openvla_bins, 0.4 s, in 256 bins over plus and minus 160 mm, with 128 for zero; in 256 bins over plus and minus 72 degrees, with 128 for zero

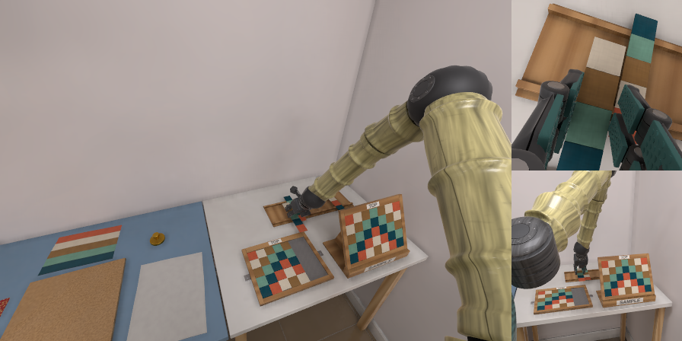R 177 188 1007, -18 39 90, 95 -18 26, 37. Base. Camera 803, 0 -83 -56

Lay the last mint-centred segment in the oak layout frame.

132 182 57 128 128 128 71 128 128 128
